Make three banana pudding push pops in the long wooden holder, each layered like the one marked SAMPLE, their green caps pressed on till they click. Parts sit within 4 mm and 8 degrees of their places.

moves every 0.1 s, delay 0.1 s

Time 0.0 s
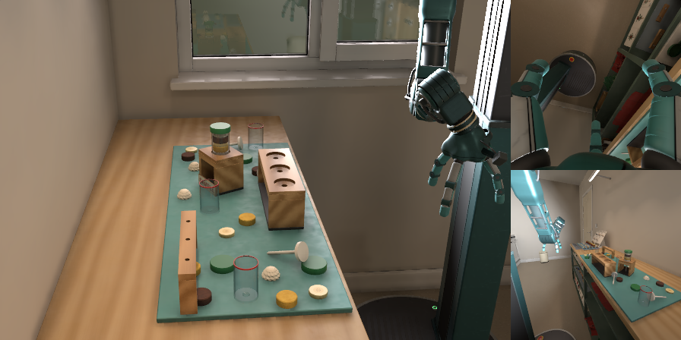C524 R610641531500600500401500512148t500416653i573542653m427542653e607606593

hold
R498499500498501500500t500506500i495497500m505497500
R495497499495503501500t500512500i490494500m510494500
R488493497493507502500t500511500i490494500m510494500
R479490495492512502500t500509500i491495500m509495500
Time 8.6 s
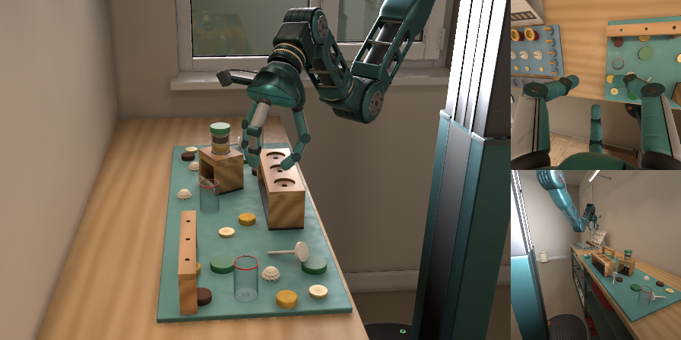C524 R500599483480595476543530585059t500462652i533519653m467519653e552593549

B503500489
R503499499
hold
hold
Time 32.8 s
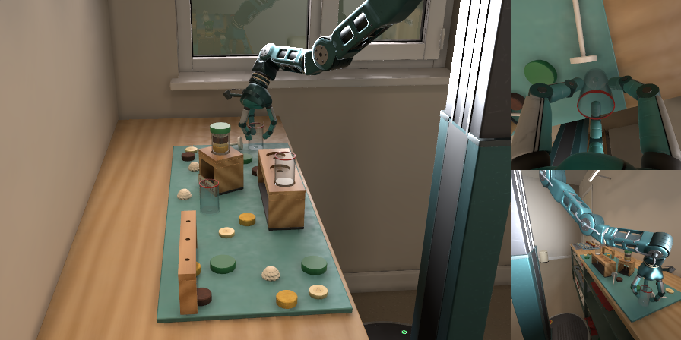C524 R503662683500600500570500572043t500470652i526515652m475515652e554590644

hold
R499486501
R497471500
R495459495499500500500
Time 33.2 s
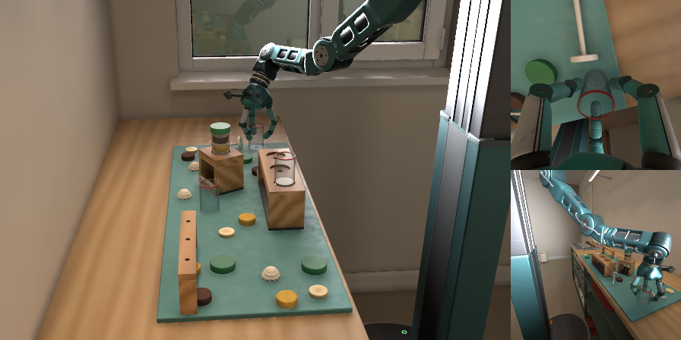C524 R503659683500600500570500572043t500470652i526515652m475515652e555591643

R493455484498501499500
R490458465498503498500
R487468446498504496500
R489478433497505496500
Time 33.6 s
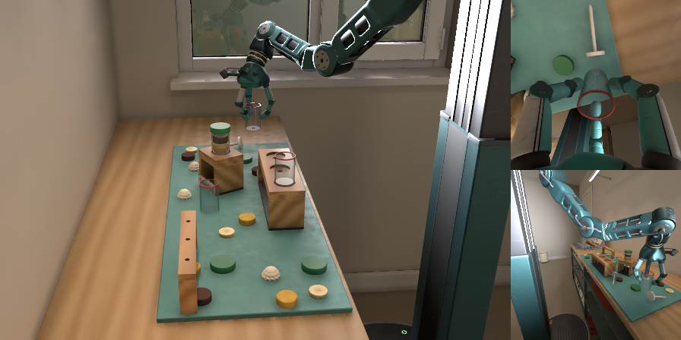C524 R499641673501600498572500570043t500470652i526515652m475515652e554596636

R493485428496505496500i488492495m512492495
R499489428496505496500
R504491428495505497500
R510492429495505497500
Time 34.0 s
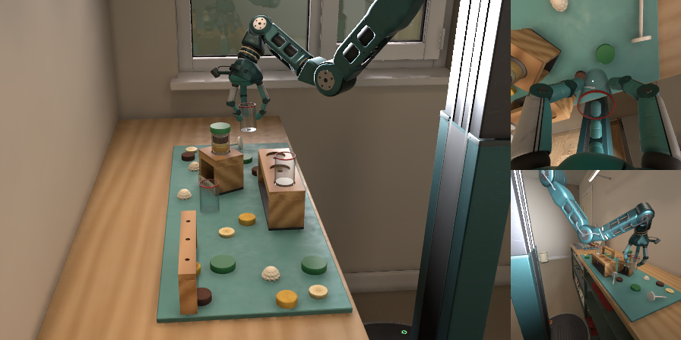C524 R497635644506600494576499565043t500470652i526515652m475515652e555605620

R514492430494505497500
R519492430493504498500
R523492432493504498500i488492495m512492495
R527492436493504498500i488491495m512492495
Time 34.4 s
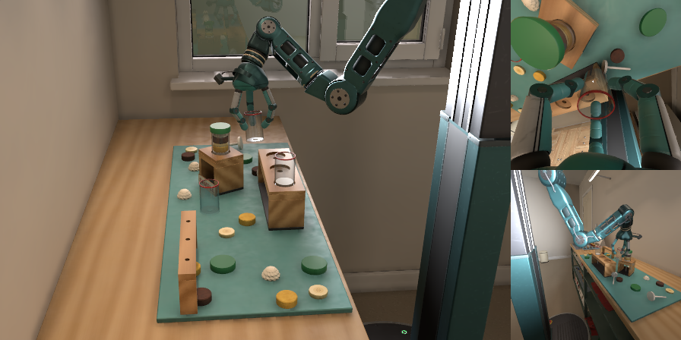C524 R503632615509599486580502559043t500470652i526515652m475515652e563612607

R529493442493504497500i488491495m512492495
R527497453493503498500i488491495m512492495
R521501466494502498500i488491495m512492495
R513509481i488491495m512491495
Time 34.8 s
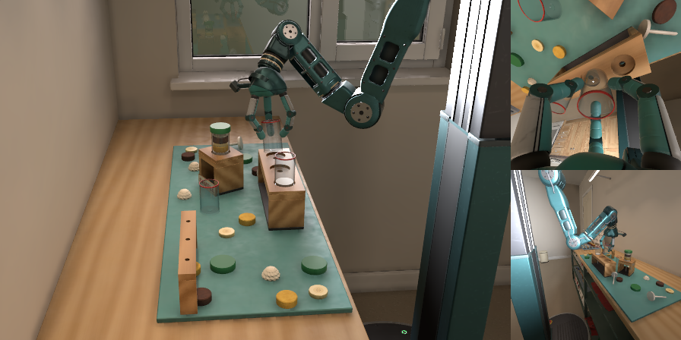C524 R514629592510597477583505555043t500470652i526515652m475515652e573616599

R506514492i488491495m512491495
R502512498i488491495m511491495
Ri488491495m511491495
Ri488491495m511491495
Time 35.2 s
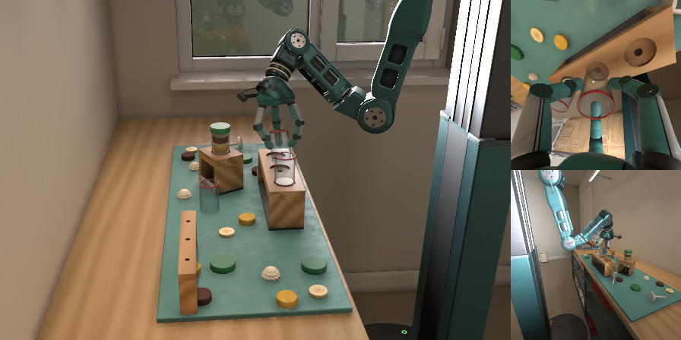C524 R517633588511596475584505554043t500470652i526515652m475515652e577617598

Ri488491495m511491495
R499501500i488491495m511491495
R498505499i488491495m511491495
R498510498i488491495m511491495
R499511498i488491495m511491495
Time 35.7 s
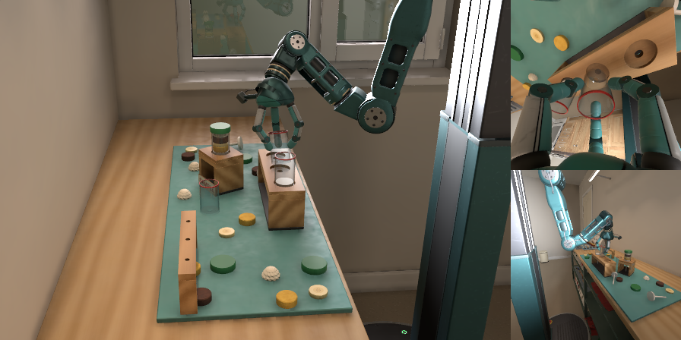C524 R516635588511596475584505555043t500470652i526515652m475515652e578617597

R499508499i488491495m511491495
R499504503i488491495m511491495
R498502505501501501500i488491495m511491495
R499501501506501503500i488491495m511491495
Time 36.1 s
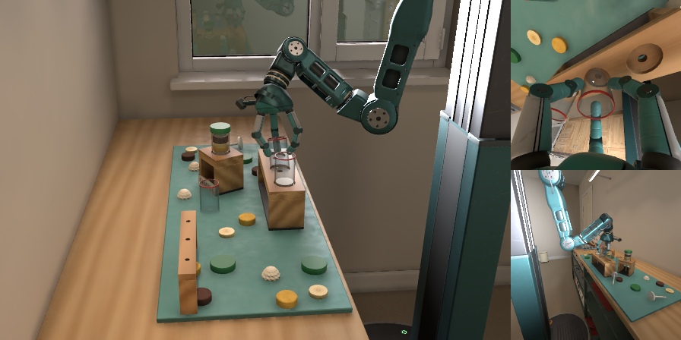C524 R516638588511596475584505554043t500470652i526515652m475515652e579617597

R502501495512500505500i488491495m511491496
R504502492516500507500i488491495m511491496
R504503491516500508500i488491495m511491496
R503503493511500506500i488491495m511491495
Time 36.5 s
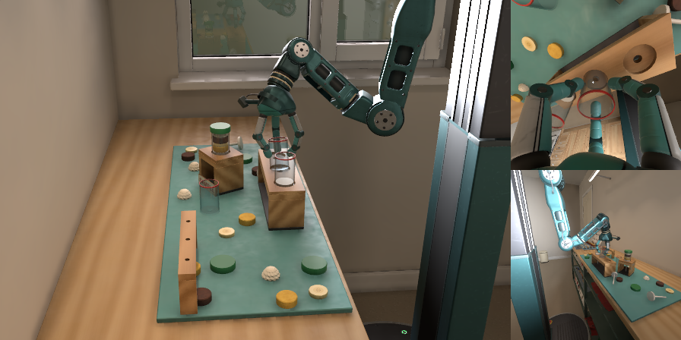C524 R516639587504600492584501555043t500470652i526515652m475515652e585618594

R502502496506500503500t500507498i491493497m508493497
Rt500503499i497497499m503498499
Rt500499500i501500500m499500500
Rt500499500i501501500m499501500
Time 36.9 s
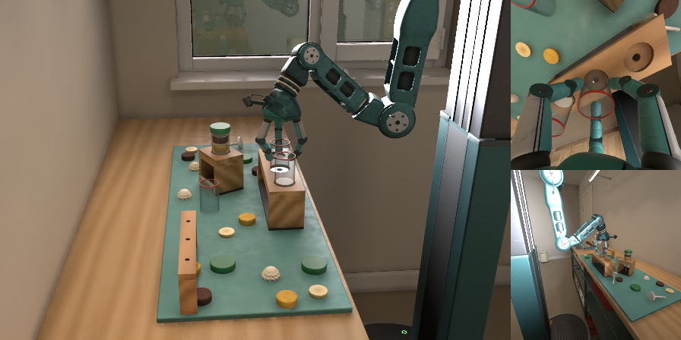C524 R517639586499600500584500555044t500469652i527516652m474515652e587618594

Rt500498500i502501500m498501500
Rt500498500i502501500m498501500
R500500499t500497500i503501500m497502500
Rm497502500
Rt500498500
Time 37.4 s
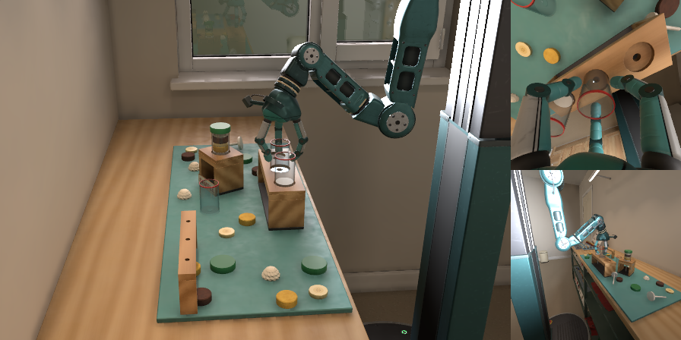C524 R517639585500600500584500555053t500465652i531518652m470517652e587618594

R500500500m498501500
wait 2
R500487500t500497500i503502500m498501500
R500475500m498501500
R498471500i502501500m498501500
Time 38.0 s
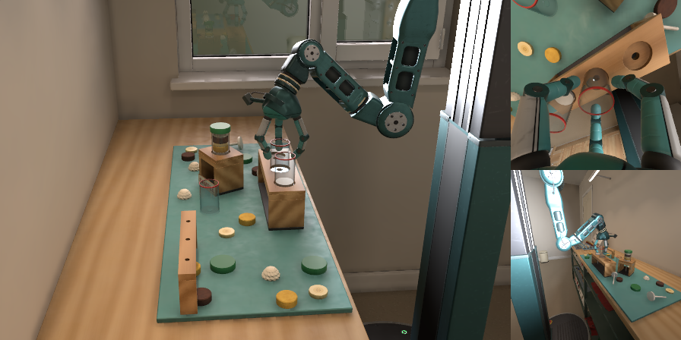C524 R517634585499600500584501555059t500462652i533519652m468519652e584618594

R496474500500500500500
R489473504500499502500
R482473512501498503500
R472479530504496503500
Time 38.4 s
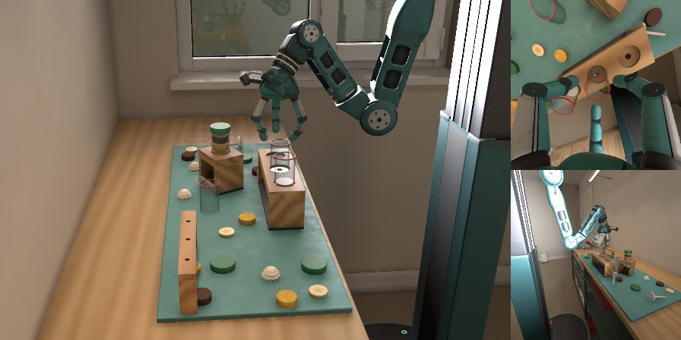C524 R513623587496600500583503556060t500461652i533519652m467519652e572616595

R466488547507494502500
R465496559508493502500
R468501564508492502500
R473504566508492501500
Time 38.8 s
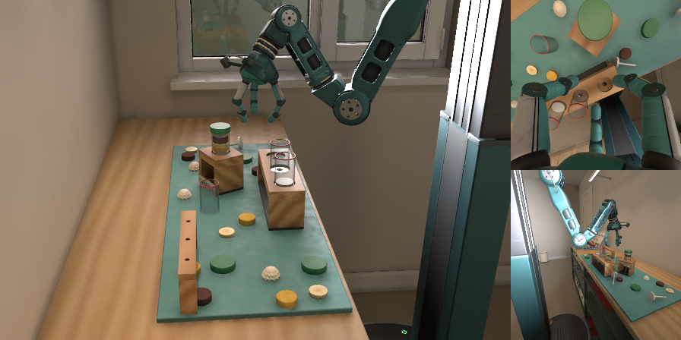C524 R499620610494599510577499564061t500461652i533519652m467519652e560611603

R478505567508492501500
R482507568507492502500
R486509569506492503500
R491511570504492503500
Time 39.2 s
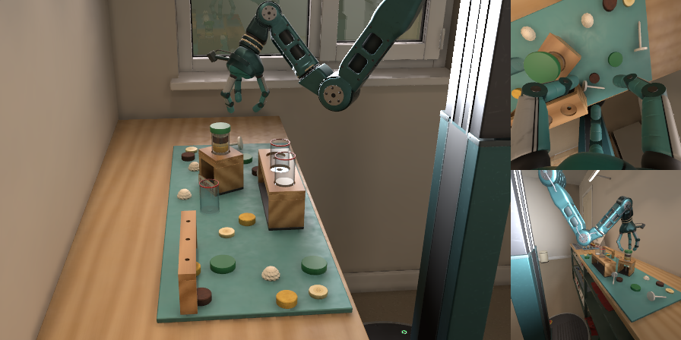C524 R491623639490598518569494572061t500461652i533519652m467519652e554606615

R495513570504492503500
R499518569503493503500
R503524566502494504500
R506535557501495503500
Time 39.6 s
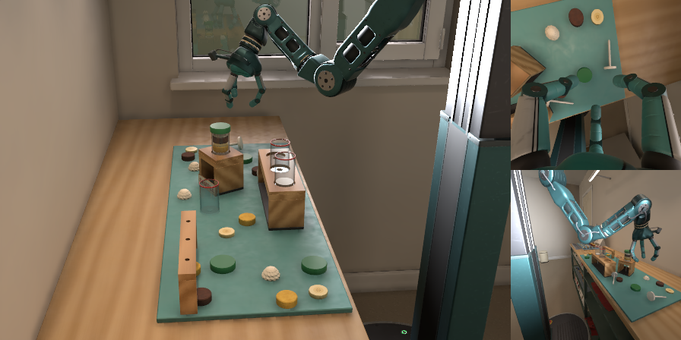C524 R491631668484597520562494578061t500461652i533519652m467519652e555601629

R508545545500496502500
R508552527499498500500
R507553511499499498500
R505545500499499497500
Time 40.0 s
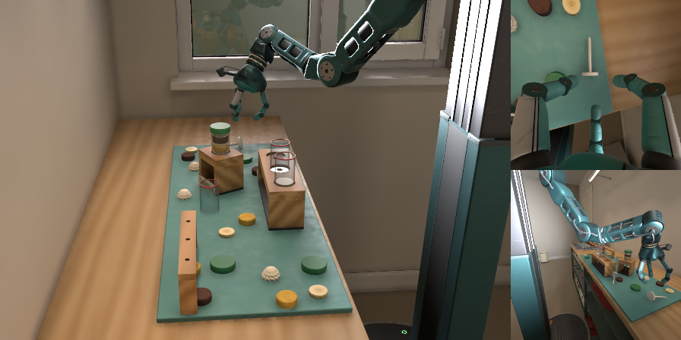C524 R494651681483597517559496581061t500461652i533519652m467519652e557598635

R503532497
R502517498
hold
hold
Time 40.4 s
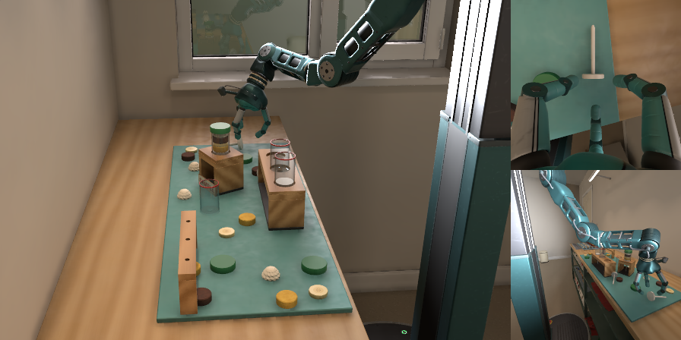C524 R495659680485597517558495581061t500461652i533519652m467519652e557599635

hold
R500512500
R500523500
R500526500
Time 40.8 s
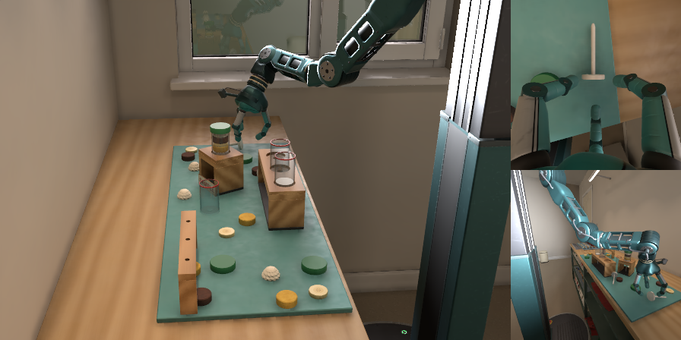C524 R495664680485597517558495581061t500461652i533519652m467519652e557598635

R500520500500501500500
R500511500
R500503500500500500500
hold
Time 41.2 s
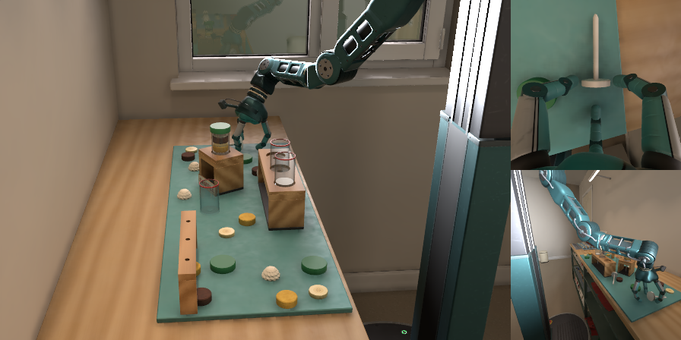C524 R495670681485597517559495581061t500461652i533519652m466519652e556597636

R500500499t500502500i498499500m502499500
Rt500508500i496498500m507496500
Rt500509500i496497500m504498500
Rt500504500i496498500m504498500
